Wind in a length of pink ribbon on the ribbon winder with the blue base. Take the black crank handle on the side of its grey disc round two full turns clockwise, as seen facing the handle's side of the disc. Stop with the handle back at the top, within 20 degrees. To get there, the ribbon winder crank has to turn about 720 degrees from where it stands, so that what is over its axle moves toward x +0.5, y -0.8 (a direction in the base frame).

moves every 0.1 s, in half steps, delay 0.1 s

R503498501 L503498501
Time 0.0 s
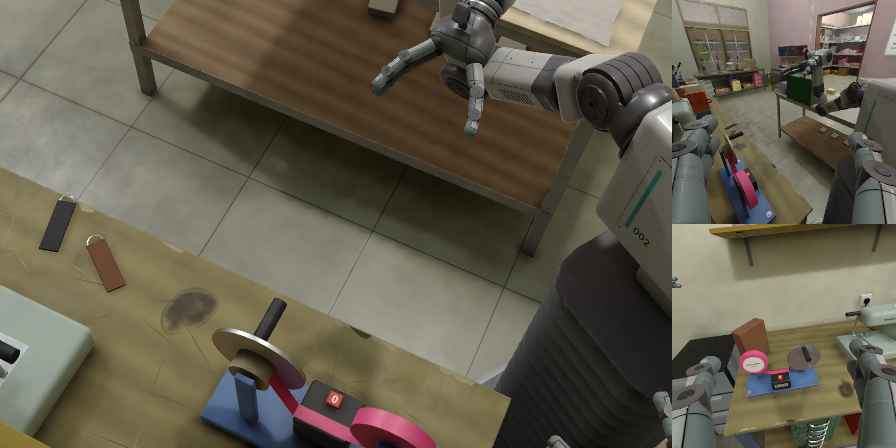C560 R544754450452530418414504552126t500425646i512574647m488574647e579824528 L591746331457517589590507542126t500575645i512426647m488426647e664815296

R496508493499496503500t500506500i500494500m500494500
R482524481499488505500t500512500i500489500m500489500
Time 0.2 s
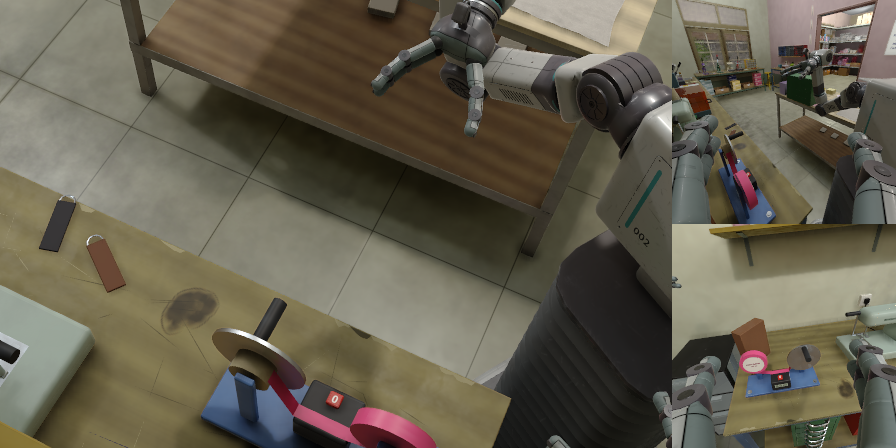C560 R544754450452530418414504551126t500425646i512574647m488574647e579824528 L590746331457517589590507542126t500575645i512426647m488426647e664815296

R465542467498482508500i500489500m500489500
R452556456502480511500t500510499i500490499m500490499
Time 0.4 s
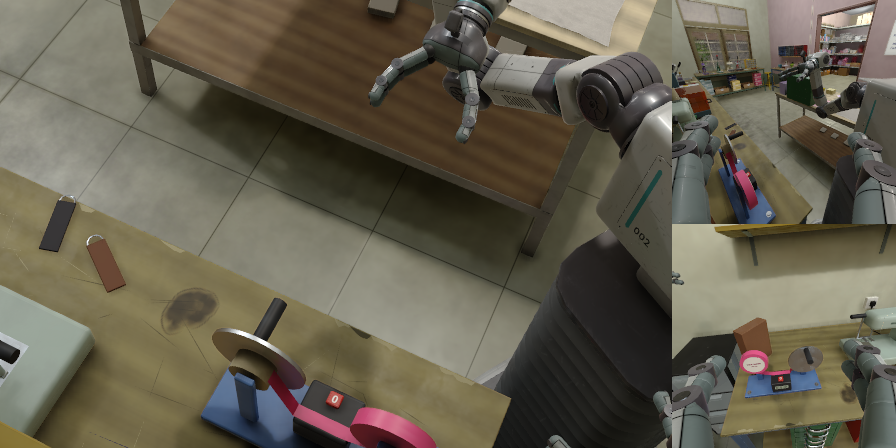C560 R540759447457528414411502545111t500435646i512564647m488564647e582830524 L591746331457517589590507542126t500575645i512426647m488426647e664815296

R445566449507482512500t500507500i500489500m500489500
R443568445513486511500t500506500i500489500m500489500
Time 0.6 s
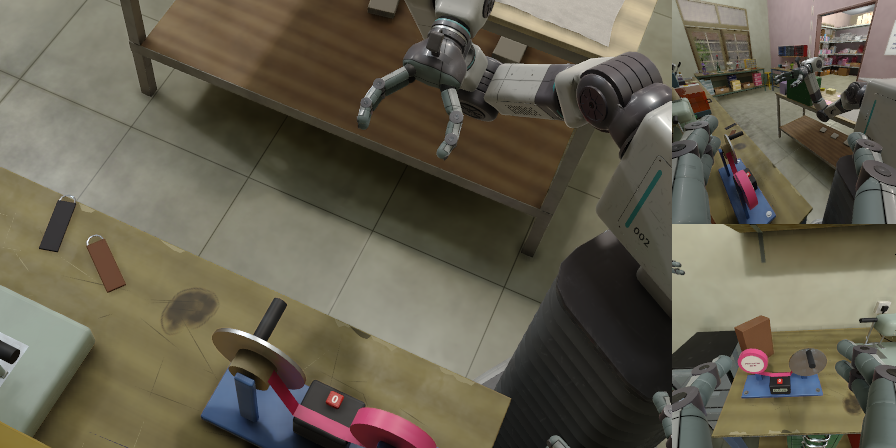C560 R534766441462528412408497539101t500440646i512558647m488558647e584834521 L590746331457517589590507542126t500575645i512426647m488426647e664815296

R443570445518492508500t500505500i500488500m500488500
R447566448522500506500t500506500i500489500m500489500
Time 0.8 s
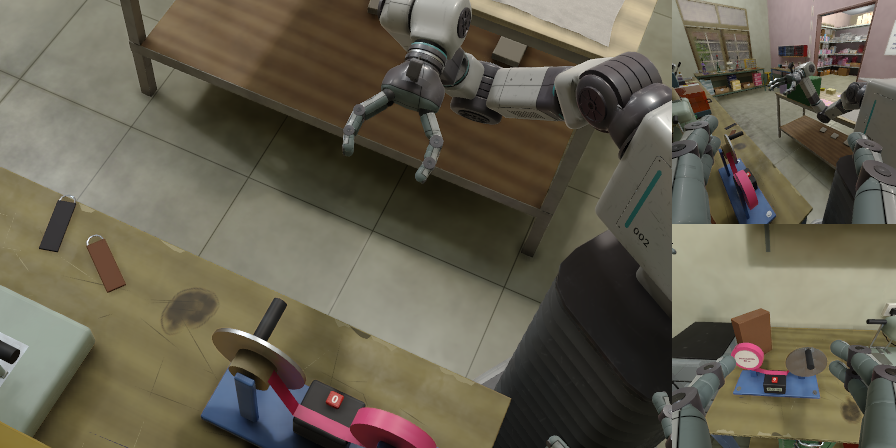C560 R527774435464533413407492535091t500443646i512552647m488552647e584833521 L590746331457517589590507542126t500575645i512426647m488426647e664815296

R448564450527504503500t500507500i500489500m500489500
R448562450532508503500t500508500i500488500m500488500e456452516
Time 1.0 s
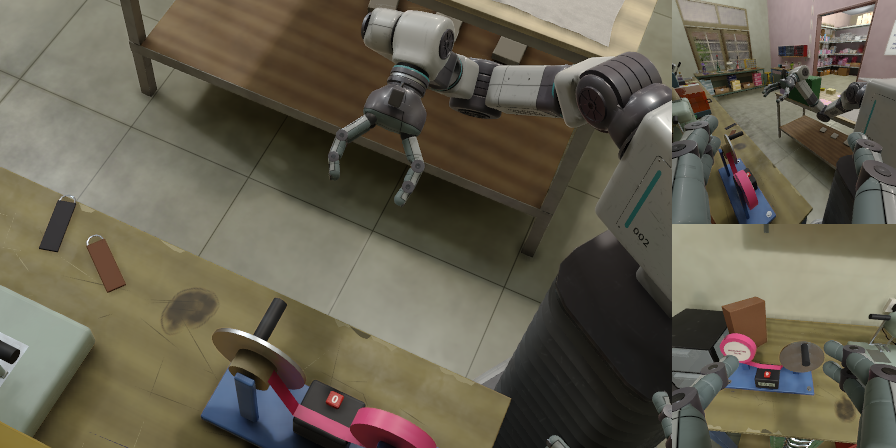C560 R521781430463541416407488535082t500446646i512545647m488545647e581830523 L590746331457517589590507542126t500575645i512426647m488426647e664815296

R448560450535510500500t500509500i500488500m500488500e445440513
R451556452536512498500t500509500i500495500m500495500e440434507
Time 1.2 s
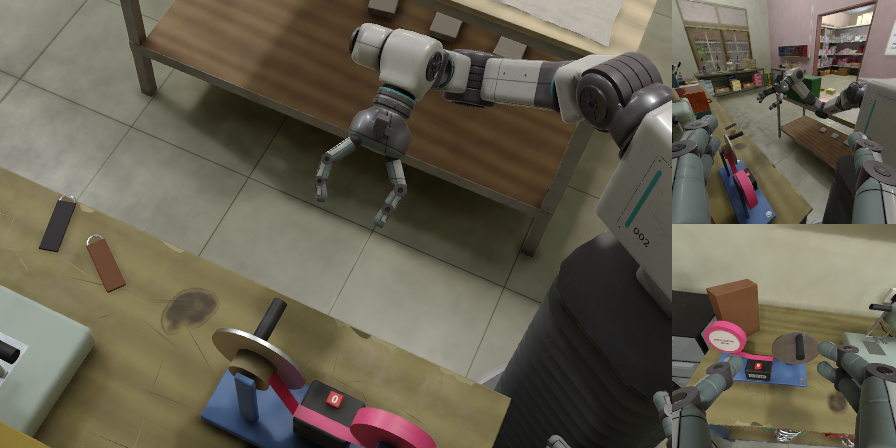C560 R517787426461548421408484536073t500450646i512540647m488540647e579828524 L591746331457517589590507542126t500575645i512426647m488426647e664815296

R457550458535514496500t500509500i500495500m500495500e438434497
R461548460535516496500t500509500e436440482 L504498500
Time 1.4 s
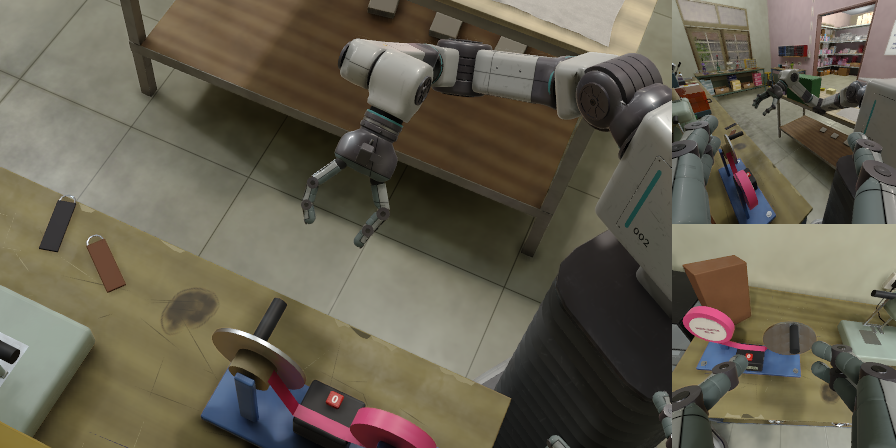C560 R510795420458561432410479538062t500457646i512536647m488536647e569817524 L590746331457517589590507542126t500575645i512426647m488426647e664814296

R463546464533514497500t500505500i500499500m500499500e440458461
R463546464535514496500t500507499i500493499m500493499e443476441
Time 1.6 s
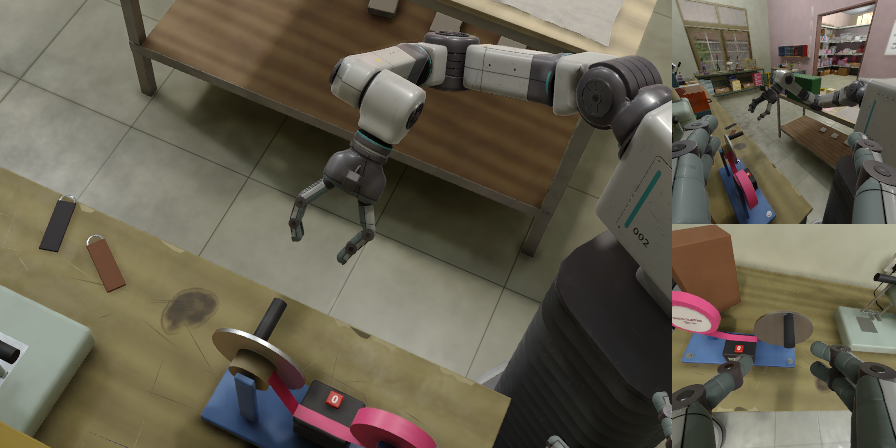C560 R506800416456569443411476540056t500461646i512534647m488534647e563812521 L590746331457517589590507542126t500575645i512426647m488426647e664815296

R466546465532512495500t500502500i500499500m500499500e449488428
R467544464529512495500t500504499i500497499m500497499
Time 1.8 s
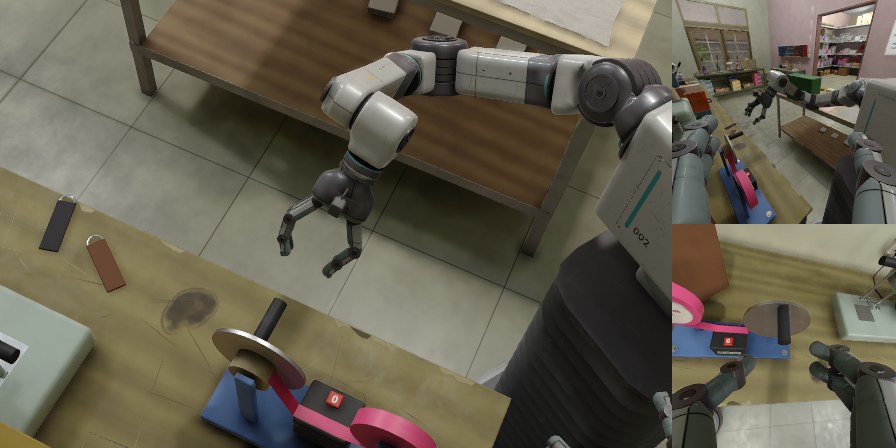C560 R502805413455576453413473540050t500464645i512531646m488531646e557811514 L591746331457517589590507542126t500575645i512426647m488426647e664814296

R473540469525508495500t500502500i500502500m500502500
R481528479518506499500
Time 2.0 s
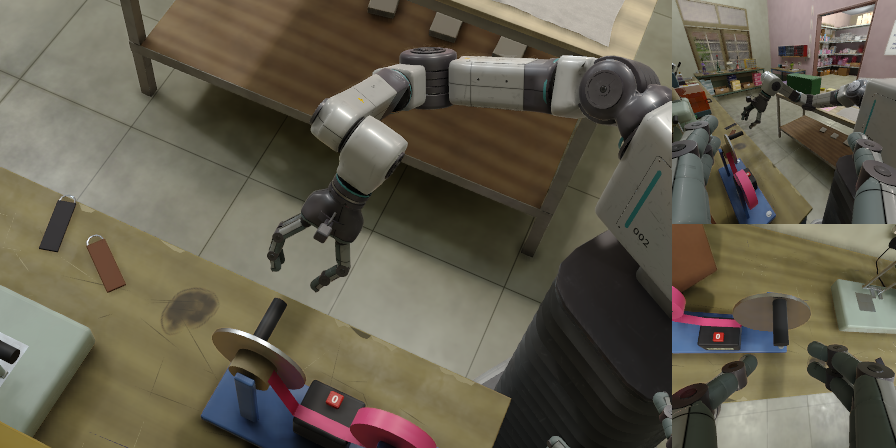C560 R498810409455581463413471541049t500465645i512531646m488531646e554811507 L590746331457517589590507542126t500575645i512426647m488426647e664815296

R491516489510502501500
R498504497
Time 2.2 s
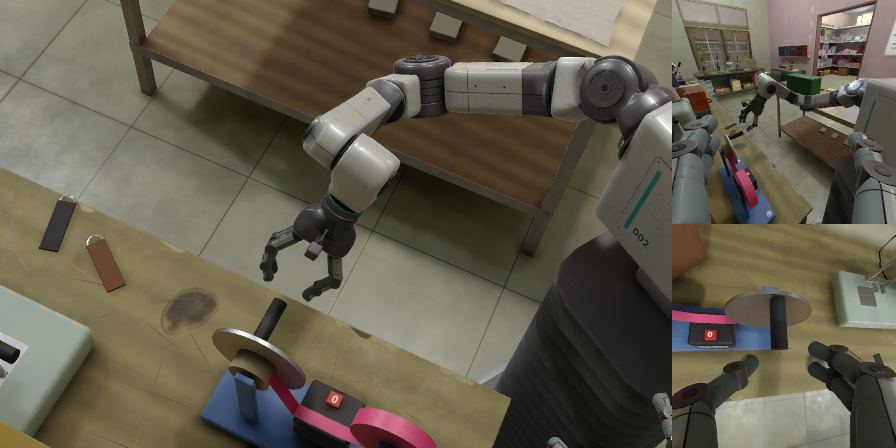C560 R496813408455583467414469540050t500466645i512533646m488533646e552810504 L590746331457517589590507542126t500575645i512426647m488426647e664815296

R501498502500500500500
hold
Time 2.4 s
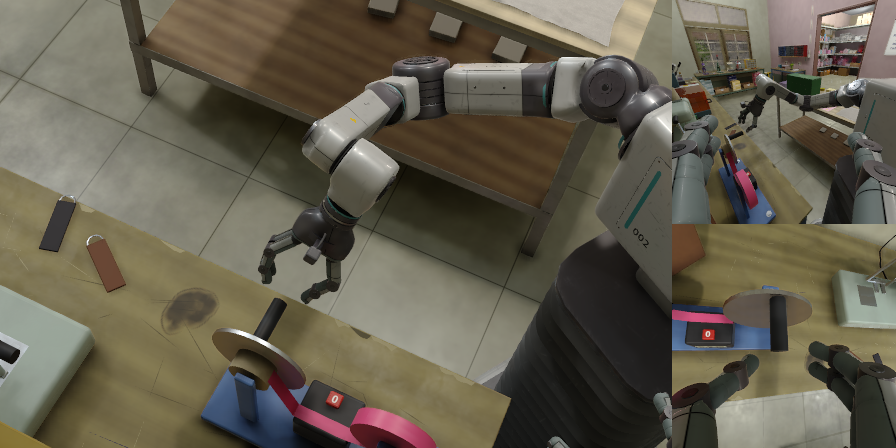C560 R496813408455583467414469540050t500466645i512533646m488533646e552810504 L591746331457517589590507542126t500575645i512426647m488426647e664815296

hold
hold
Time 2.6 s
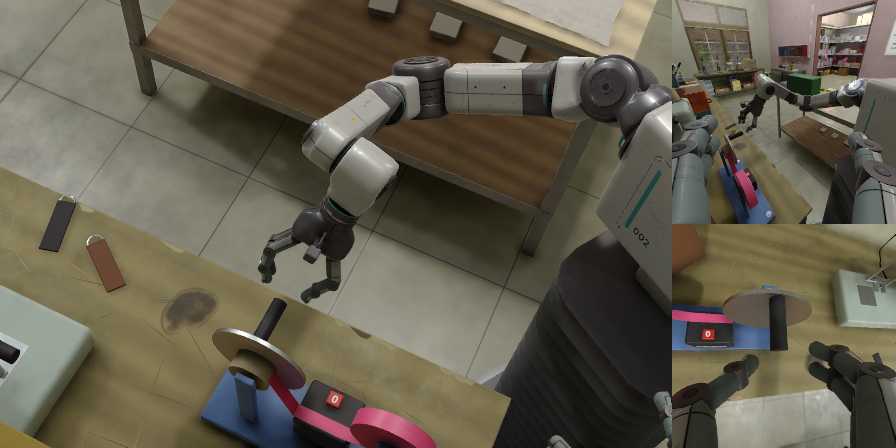C560 R496813408455583467414469540050t500466645i512533646m488533646e552810504 L591746331457517589590507542126t500575645i512426647m488426647e665815296

R503496501
hold
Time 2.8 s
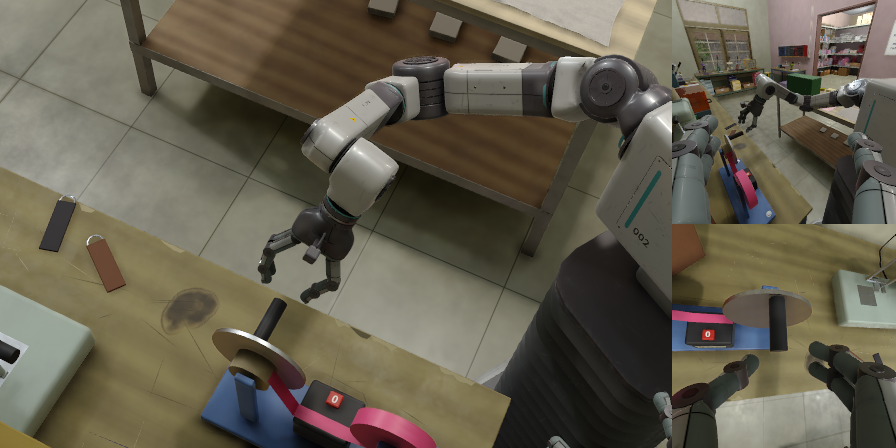C560 R496813408455583467414469540050t500466645i512533646m488533646e552810504 L591746331457517589590507542126t500575645i512426647m488426647e664815296

R504494502
hold
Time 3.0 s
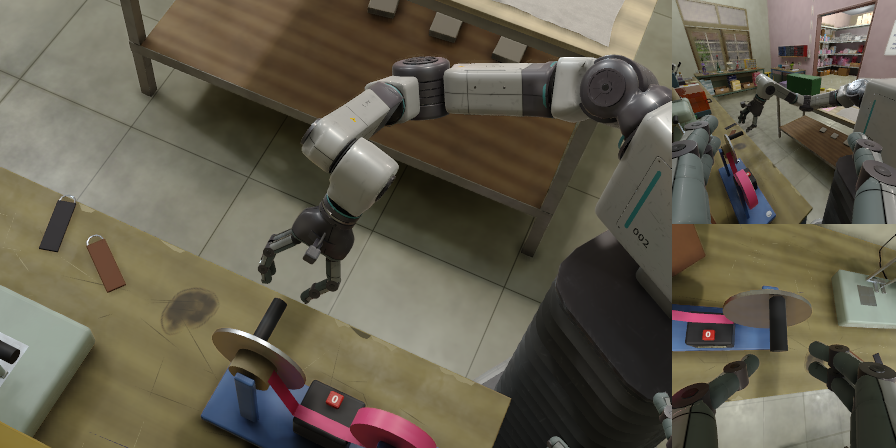C560 R496813408455583467414469540050t500466645i512533646m488533646e552810504 L591746331457517589590507542126t500575645i512426647m488426647e664815296

hold
hold
R494514490t500503500i500497500m500497500
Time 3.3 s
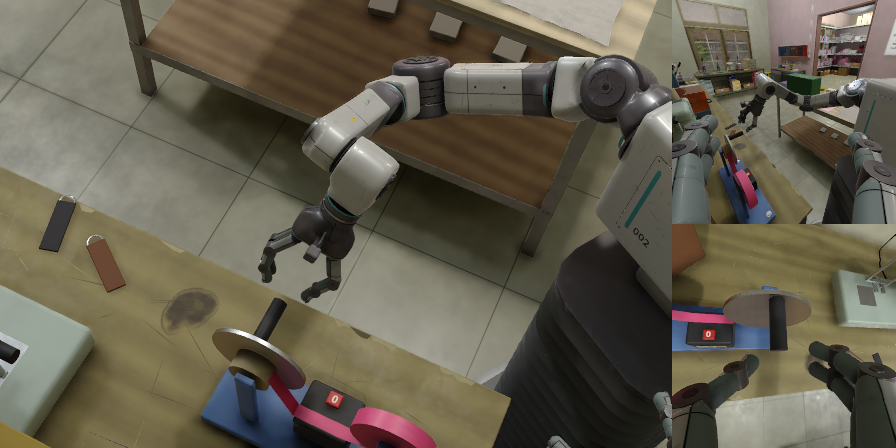C560 R496813408455583467414469540050t500466645i512533646m488533646e552810504 L591746331457517589590507542126t500575645i512426647m488426647e664815296

R485532479t500505500i500495500m500495500
R478546471
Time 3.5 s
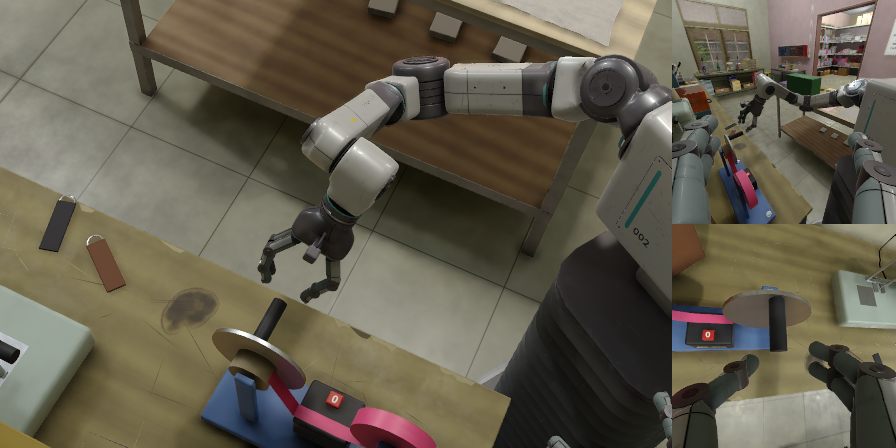C560 R495815407455583467414469540048t500467645i512532646m488532646e552811503 L591746331457517589590507542126t500575645i512426647m488426647e664815296

R475548468t500505500i500495500m500495500
R473546469t500505500i500495500m500495500e501520469
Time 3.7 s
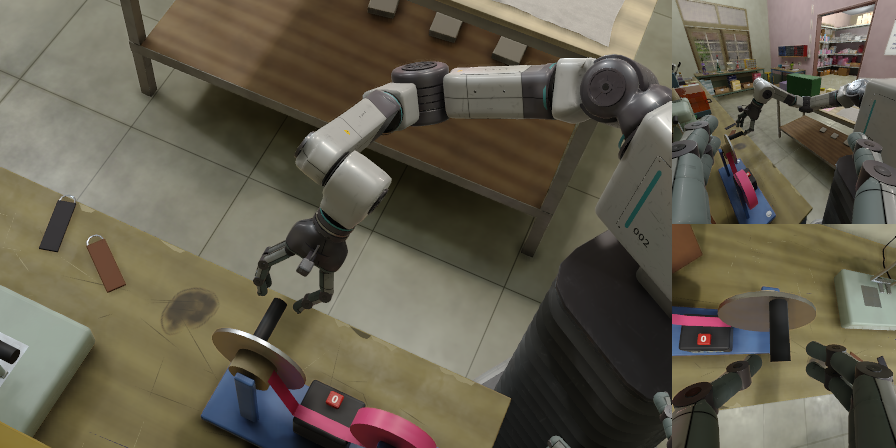C560 R493820403455583467414469540042t500470645i512529646m488529646e552813500 L591746331457517589590507542126t500575645i512426647m488426647e664815296

R476542475t500505500i500495500m500495500e502520471
R482534481t500505500i500496500m500496500
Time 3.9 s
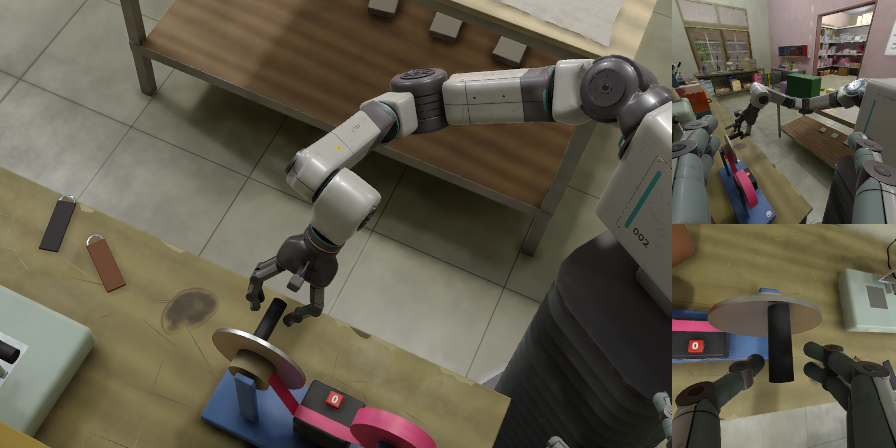C560 R490824401455583467414469540037t500472645i512527646m488527646e552814498 L590746331457517589590507542126t500575645i512426647m488426647e664815296

R484526484t500505500i500496500m500496500
R489518488t500505500i500496500m500496500
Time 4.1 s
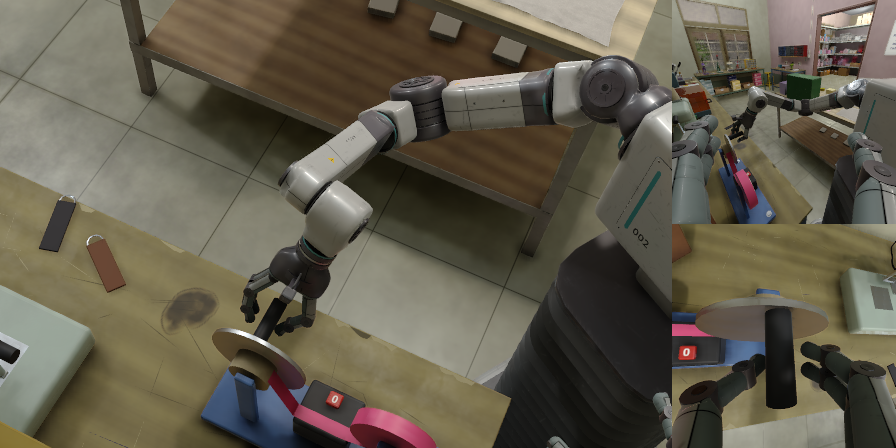C560 R488828398455583467414469540032t500475645i512524646m488524646e552816496 L590746331457517589590507542126t500575645i512426647m488426647e664815296

R491514492t500505500i500496500m500496500
R494510494t500505500i500496500m500496500
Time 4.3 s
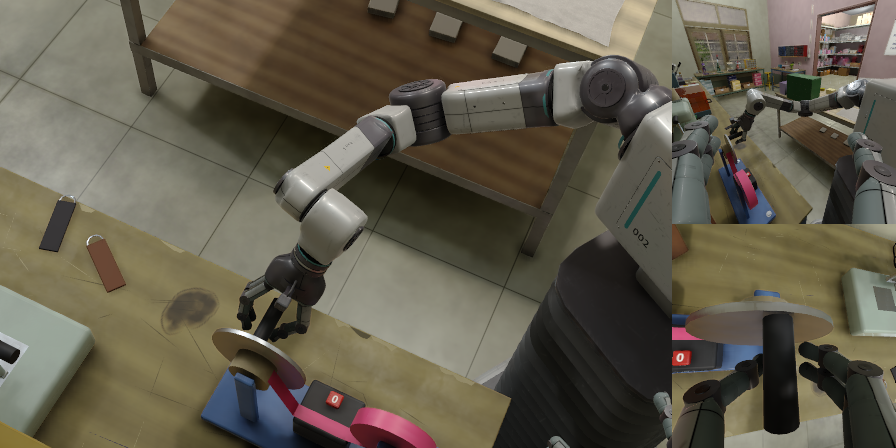C560 R486831397455583467414469540025t500479645i512521646m488521646e552816495 L591746331457517589590507542126t500575645i512426647m488426647e664815296

R497506495t500505500i500496500m500496500
R499500498t500505500i500496500m500496500
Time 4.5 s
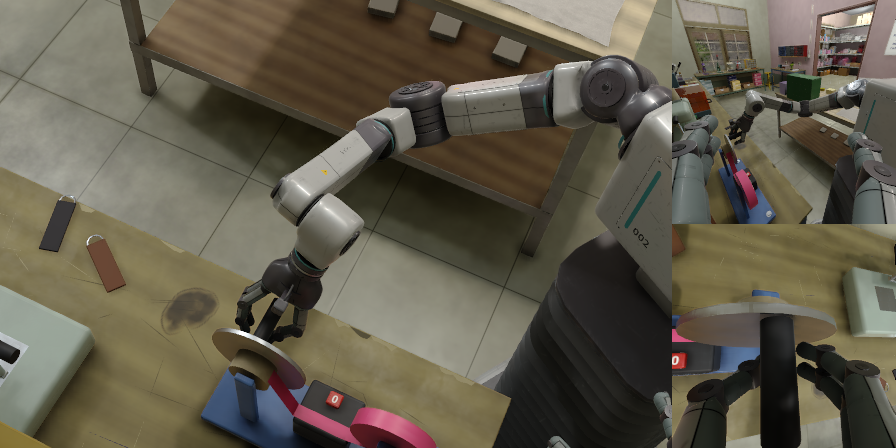C560 R485832396455583467414469540020t500482645i512519646m488519646e552817494 L591746331457517589590507542126t500575645i512426647m488426647e664815296

Rt500505500i500496500m500496500
Rt500505500i500496500m500496500
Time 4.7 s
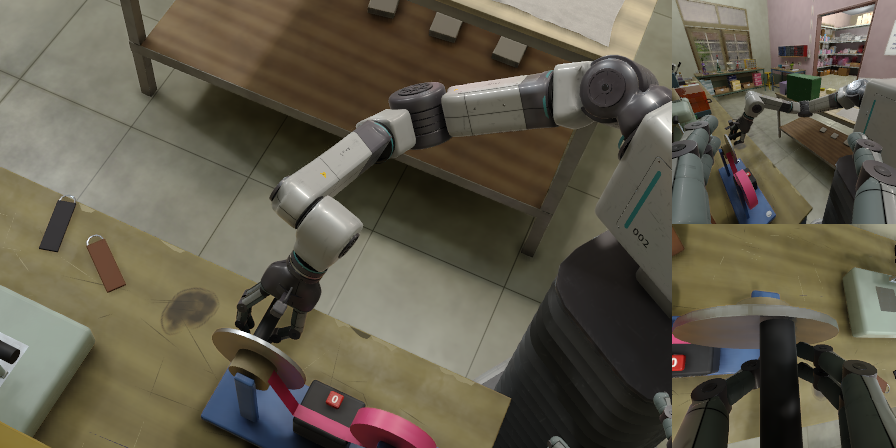C560 R485833396455583467414469540017t500484645i512518646m488518646e552817494 L591746331457517589590507542126t500575645i512426647m488426647e664815296

Rt500505500i500496500m500496500
Rt500505500i500496500m500496500
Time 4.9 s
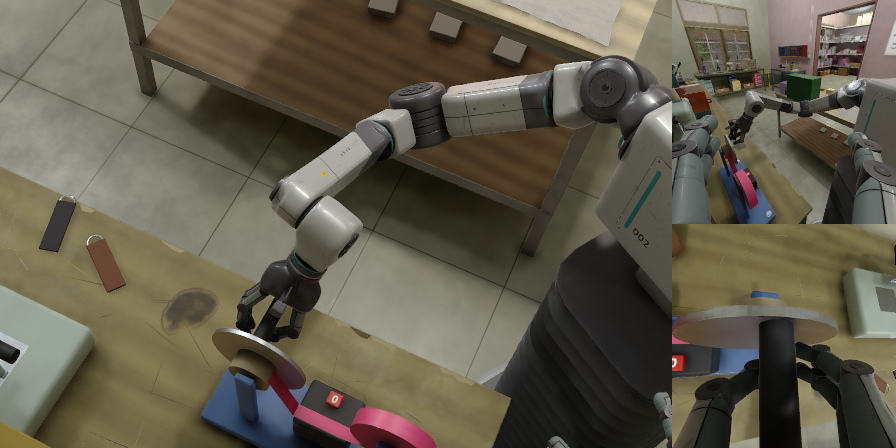C560 R485833396455583467414469540010t500487645i512515646m488515646e552817494 L591746331457517589590507542126t500575645i512426647m488426647e664815296

Rt500505500i500496500m500496500
Rt500505500i500496500m500496500
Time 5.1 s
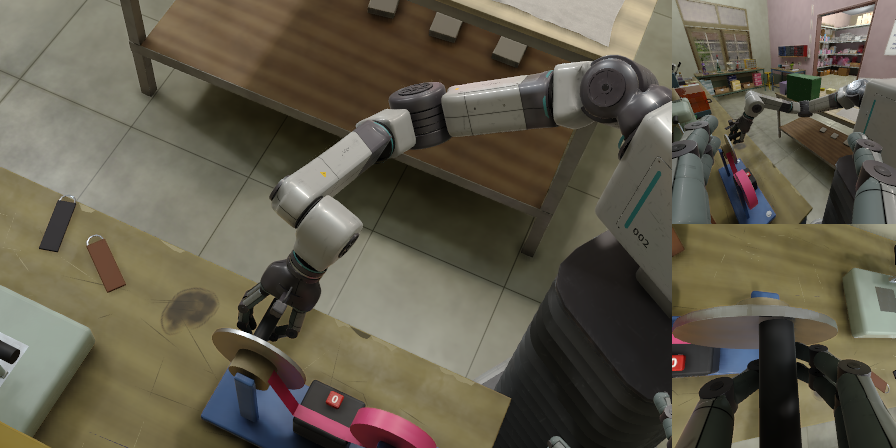C560 R485833396455583467414469540006t500490645i512513646m488513646e552817494 L591746331457517589590507542126t500575645i512426647m488426647e664815296

Ri500495500m500495500
R494498506i500495500m500495500
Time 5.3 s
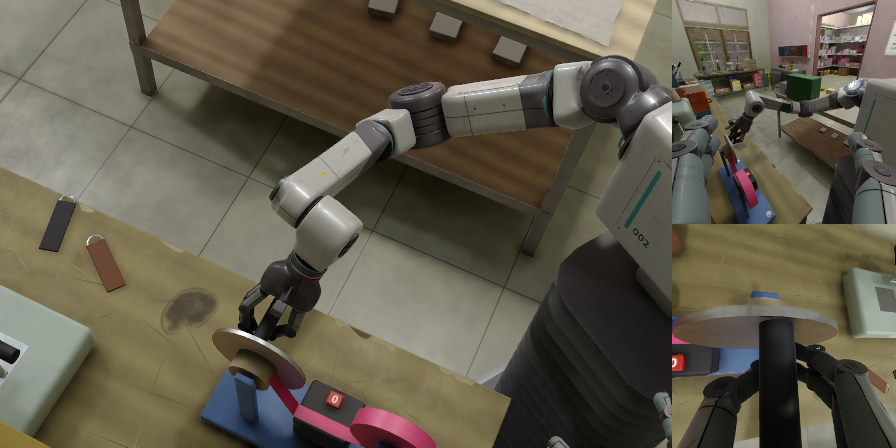C560 R485833396455583467414469540000t500493645i512511646m488511646e552817494 L591746331457517589590507542126t500575645i512426647m488426647e664815296

R478502513i500495500m500495500
R456510523i500499500m500499500
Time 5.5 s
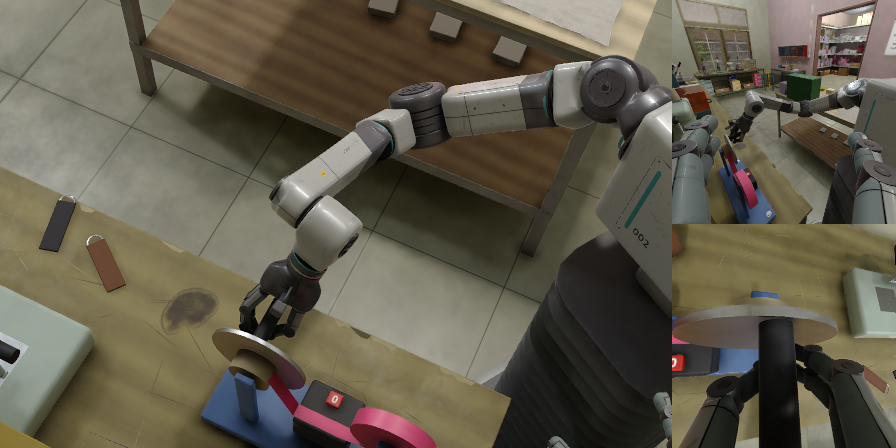C560 R484833396455583467414469540000t500494645i512508647m488508647e552816494 L591746331457517589590507542126t500575645i512426647m488426647e664815296

R437522532t500507497i500496498m500496498
R424548537t500516492i500490495m500490495
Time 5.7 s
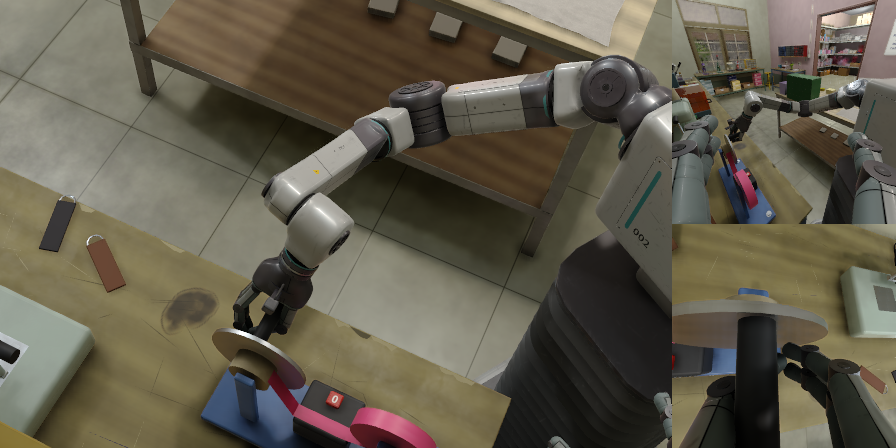C560 R481834398455583466414469540000t500494646i512506647m488506647e552816494 L591746331457517589590507542126t500575645i512426647m488426647e664815296

R431576533t500524486i500483491m500483491e508516493
R451598526t500521487i500485492m500485492e515528494
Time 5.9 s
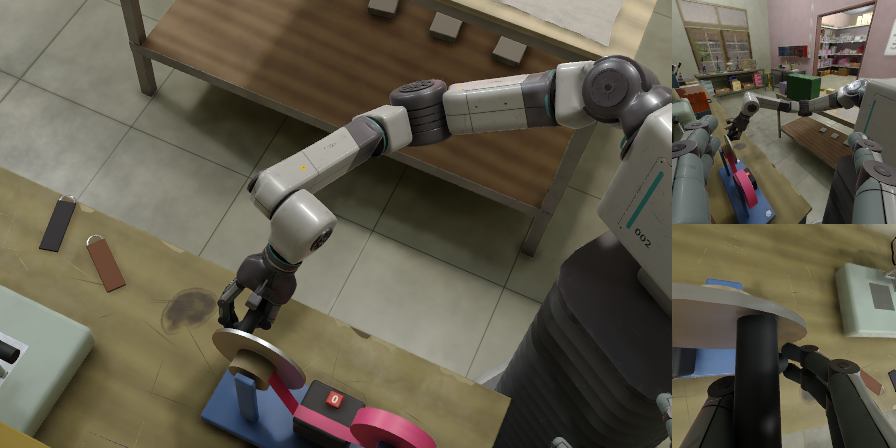C560 R472839401455583467414469540000t500498644i512505645m488505645e553817494 L591746331457516589590507542126t500575645i512426647m488426647e664815296

R473608518t500513492i500490495m500490495e519532496
R502610508t500506497i500496498m500496498e523534500
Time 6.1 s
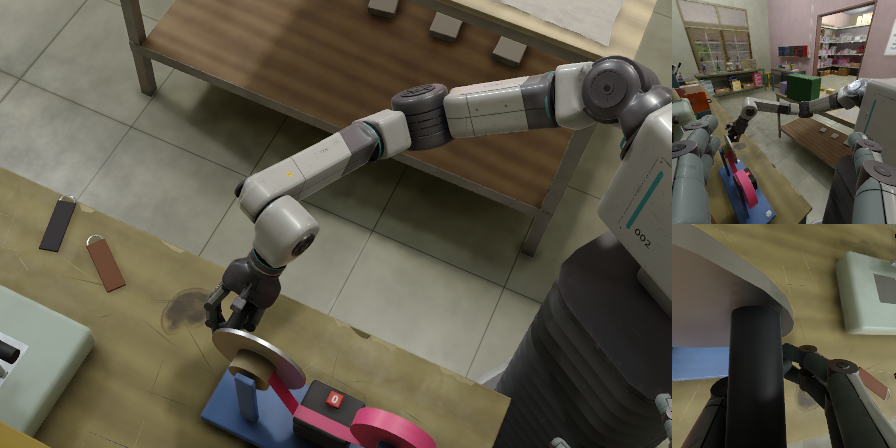C560 R468847403454583467414469541000t500500643i512504645m488504645e553818494 L591746331457517589590507542126t500575645i512426647m488426647e664815296

R538612490t500499500i500501500m500501500
R567592475t500498501i500502501m500502501
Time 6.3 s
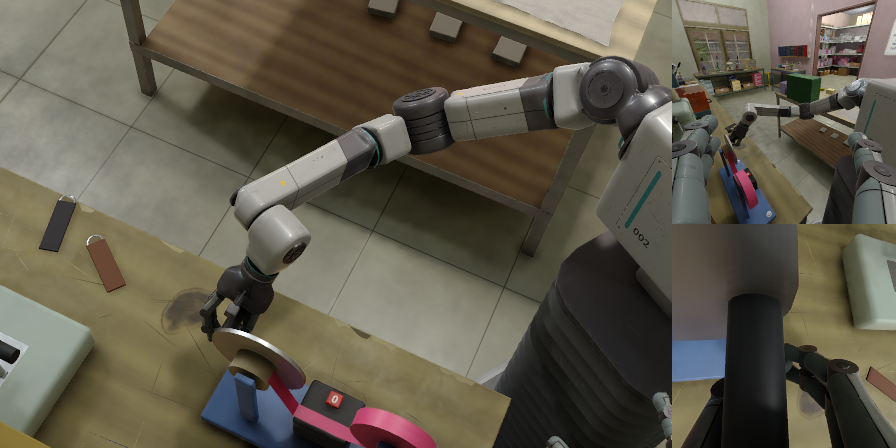C560 R467860405456583467414470540000t500499643i512504645m488504645e557823494 L590746331457517589590507542126t500575645i512426647m488426647e664815296

R592568463
R601530460t500499500
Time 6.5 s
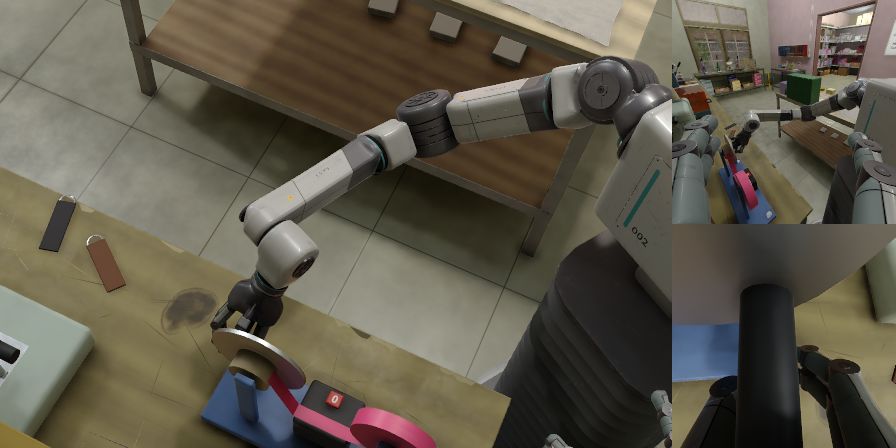C560 R474868402456583466413470540000t500497644i512506646m488506646e560826496 L590746332457517589590507542126t500575645i512426647m488426647e664815296

R608498456e522524506 L503498498
R603458459e513514502
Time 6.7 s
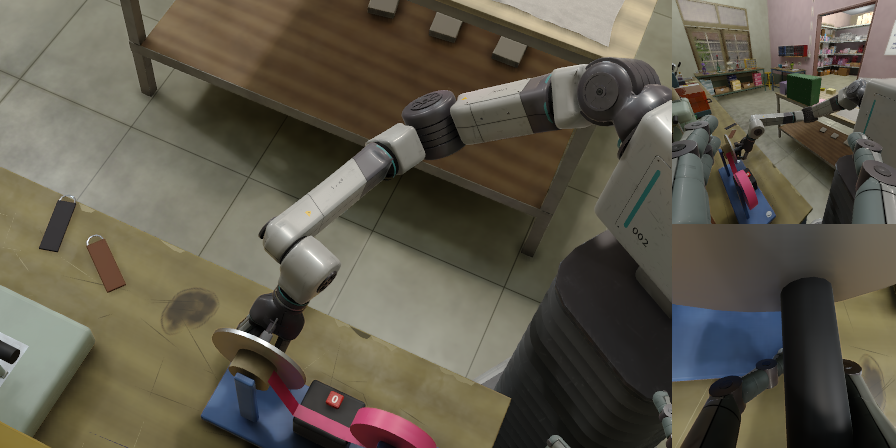C560 R484872398456583466413470540000t500497644i512507646m488506646e562828497 L590746331457517589590507542126t500575645i512426647m488426647e664815296

R593432462e501504495
R579410465t500501500e489494485
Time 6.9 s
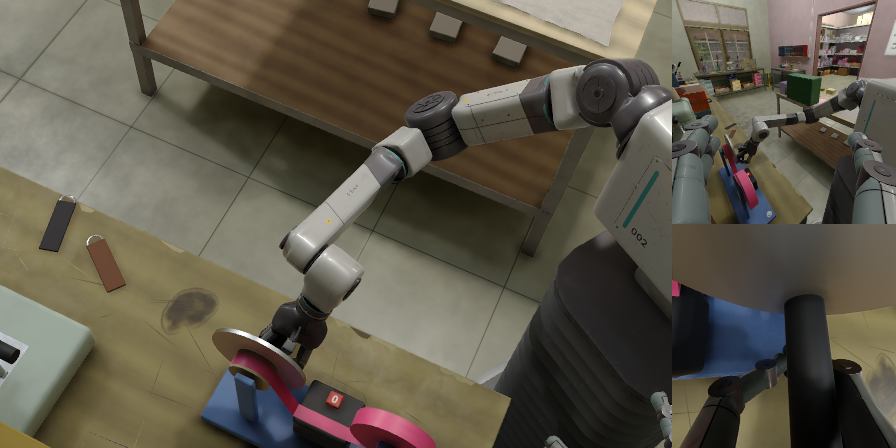C560 R493867394456583466413470540000t500497644i512507646m488507646e563829498 L590746331457517589590507542126t500575645i512426647m488426647e664815296

R560398468t500505498i500494498m500496498e481488476
R537388476t500514493i500485494m500489495e474480471
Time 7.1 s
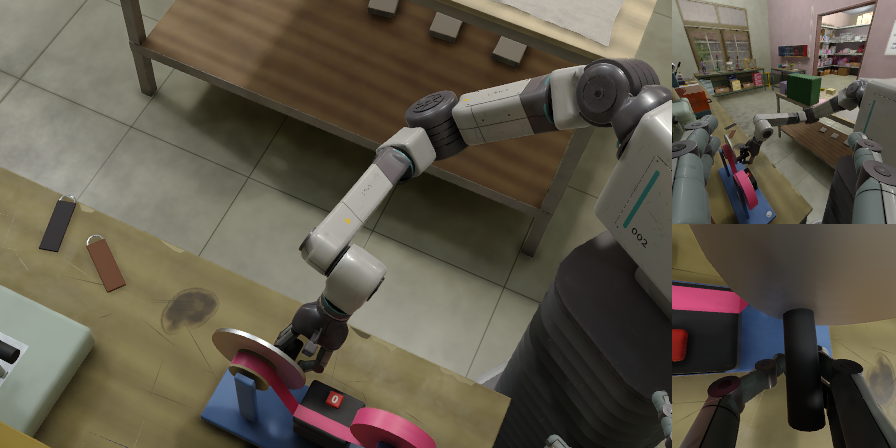C560 R500859391455583466414470540000t500497644i512511648m488507646e561828496 L590746331457517589590507542126t500575645i512426647m488426647e664815296

R509380488t500522486i500478488m500482490e469470470
R474386503i500479489m500482491e467464475
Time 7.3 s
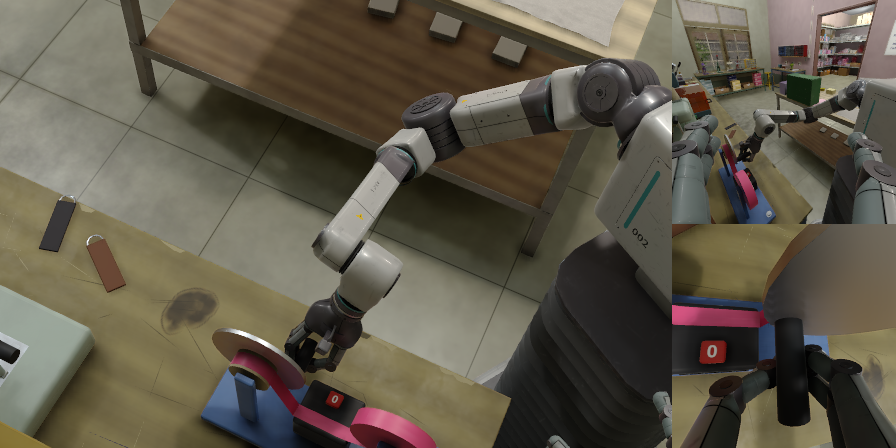C560 R503851389456583467414470540000t500498644i512508647m488506645e560827495 L590746331457517589590507542126t500575645i512426647m488426647e664815296

R438400520i500484491e468460484
R412428535i500484491e473464493
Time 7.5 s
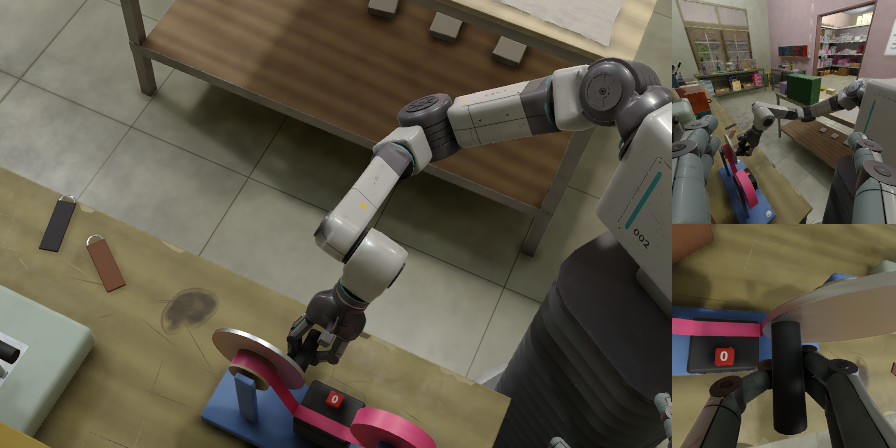C560 R500838389455583467414469540000t500500643i512503645m488503644e555822492 L591746331457517589590507542126t500575645i512426647m488426647e664814296

R398464548i500485492e481472499 L498498504
R395494550e489482504
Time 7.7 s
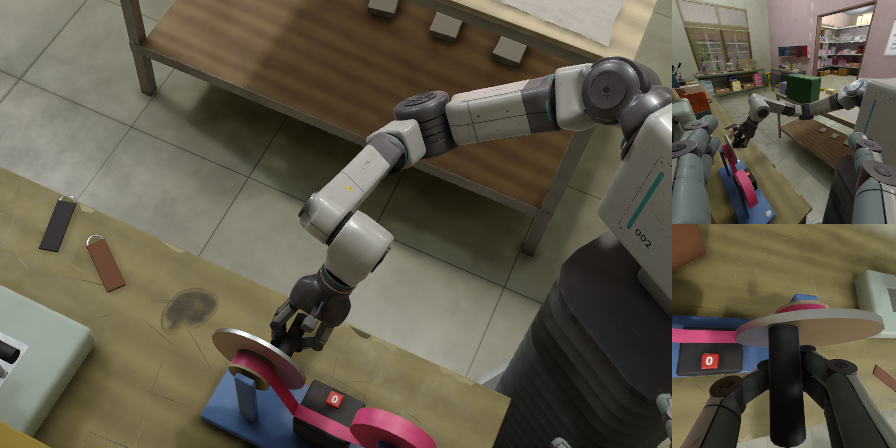C560 R491832393455583467414469540000t500500643i512503645m488502644e553819492 L591746331457516589590507542126t500575645i512426647m488426647e664815296

R399520549e495490503
R413546546
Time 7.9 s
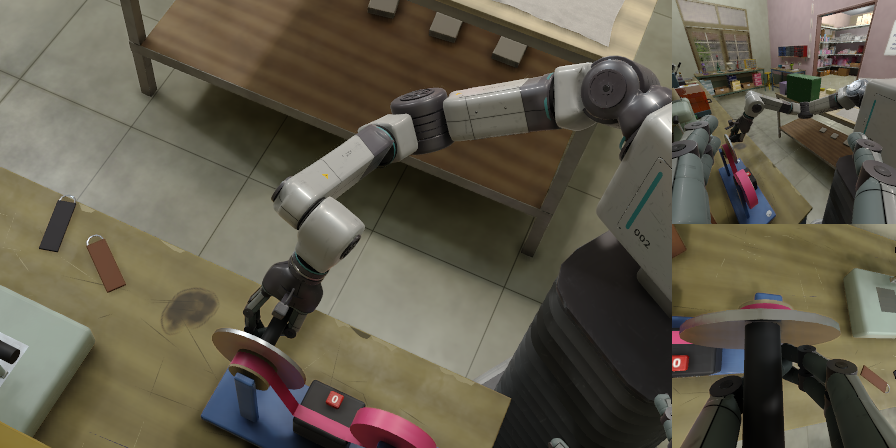C560 R480833397455583467414469540000t500500642i512503645m488503644e553818493 L591746331457517589590507542126t500575645i512426647m488426647e664815296

R428576539t500519488
R448594530
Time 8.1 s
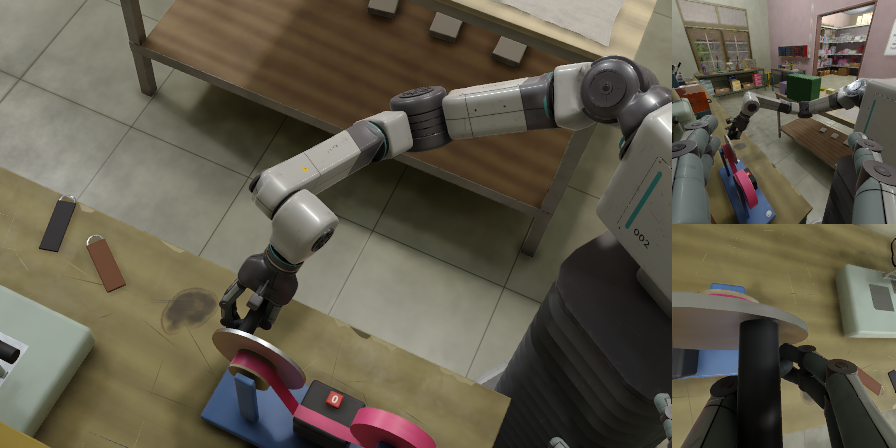C560 R472838401455583467414469540000t500500642i512503645m488503644e553818493 L591746331457517589590507542126t500575645i512426647m488426647e664814296

R468606521t500517490i500487493m500487493
R493608508t500510494i500492496m500492496e521534497
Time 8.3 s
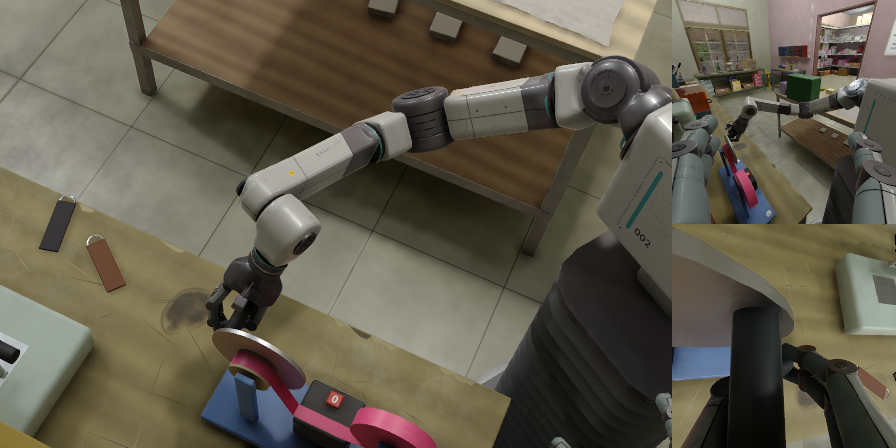C560 R469846403455583467414469540000t500501642i512503645m488503644e554819493 L591746331457517589590507542126t500575645i512426647m488426647e664815296

R526616494t500504498i500497499m500497499e531544498
R557600479t500498501i500502501m500502501 L502498503
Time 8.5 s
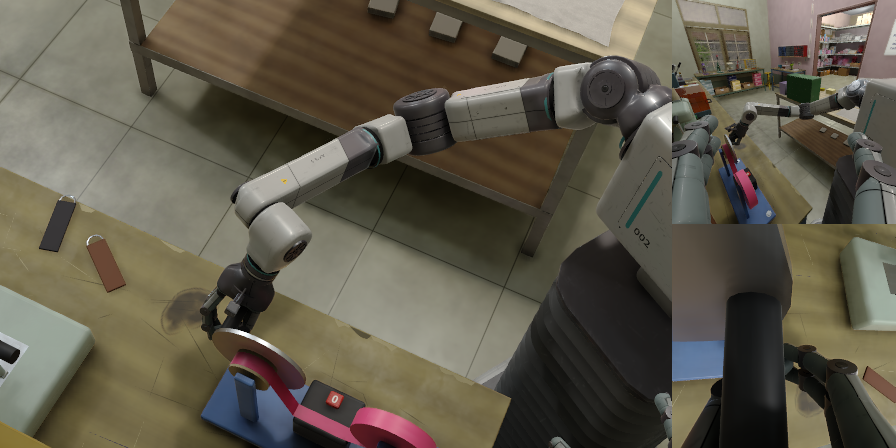C560 R467859405456583467414470540000t500500642i512504645m488504645e557824493 L590746331457517589590507542126t500575645i512426647m488426647e664815296

R585574467t500496501i500502501m500503501
R601540460i500502500
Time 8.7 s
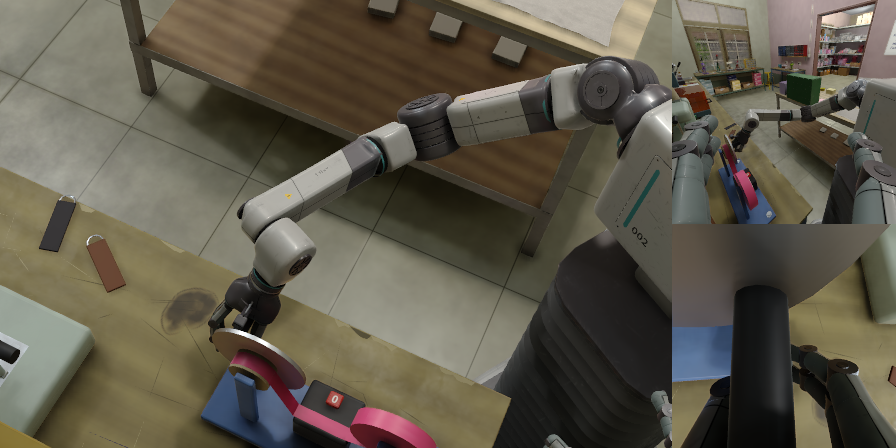C560 R473868402456583466413470540000t500499643i512505646m488505646e560827495 L590746332457517589590507542126t500575645i512426647m488426647e664815296

R605506458t500498500
R605468458e516516504
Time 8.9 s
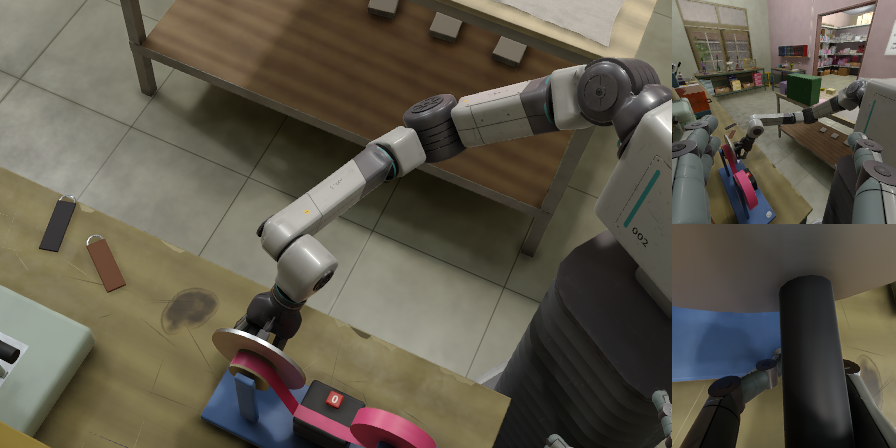C560 R483872398456583466413470540000t500497643i512508647m488506646e563829496 L590746331457517589590507542126t500575645i512426647m488426647e664815296

R598438462i500498499e507510496
R581414464t500509496i500491497m500492497e495500487
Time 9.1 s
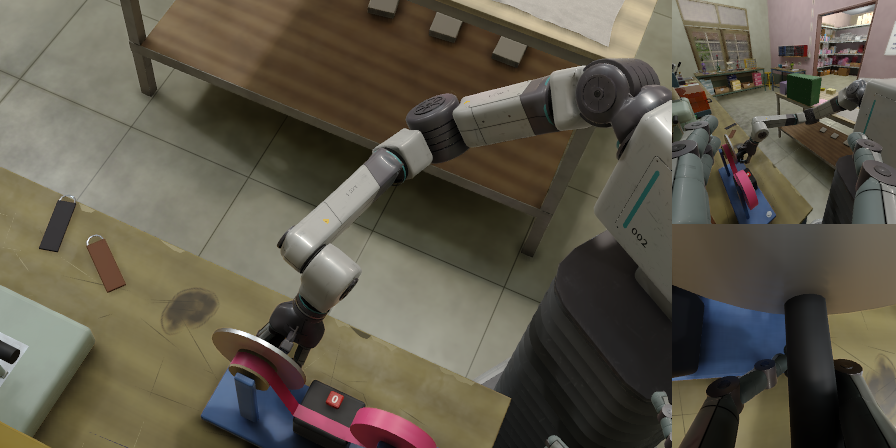C560 R492868395456583466413470540000t500496643i512508646m488508646e564831497 L590746332457517589590507542126t500575645i512426647m488426647e664815296

R565404469t500518490i500483492m500484492e484490477
R542390476t500522487i500478490m500481491e475482473
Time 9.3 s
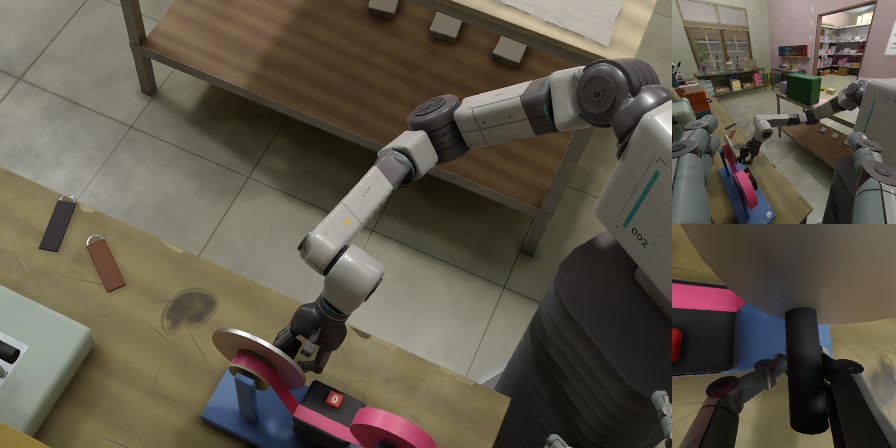C560 R499860391455583466414470540000t500499643i512509647m488506646e563830495 L590746332457517589590507542126t500575645i512426647m488426647e664815296

R517384485t500513492i500485493m500487494e469474470
R481384499e466466473 L504498500
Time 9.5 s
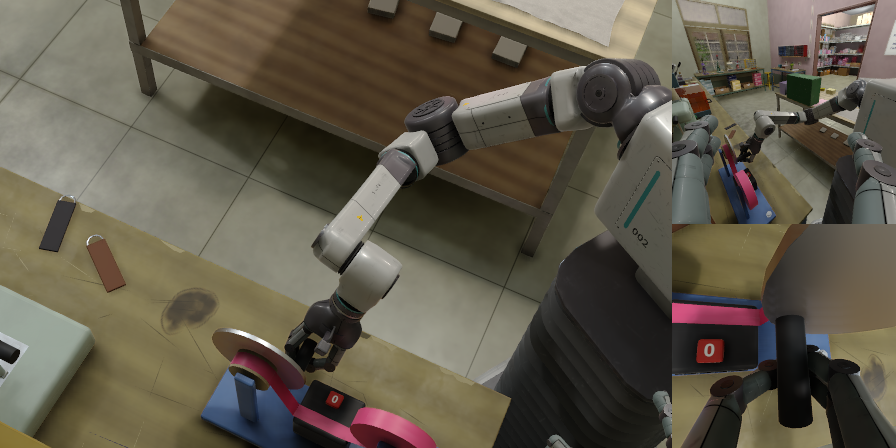C560 R503853390456583467414470540000t500501642i512505646m488505645e561829494 L590746331457517589590507542126t500575645i512426647m488426647e664815296

R445394516t500518488i500484491m500485492e465458479
R417420532e470460488
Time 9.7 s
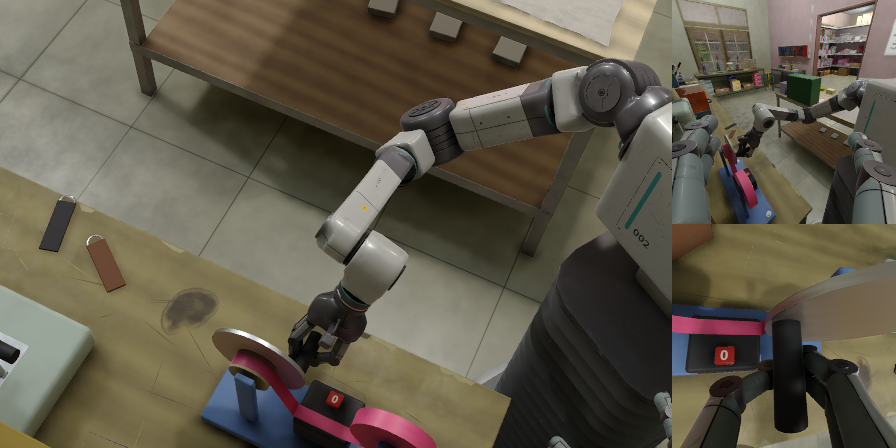C560 R501839389455583467414469540000t500499642i512504645m488503645e557824491 L591746331457517589590507542126t500575645i512426647m488426647e665814296

R404456542m500485492e477470497
R413482541t500519489i500485492e487480501
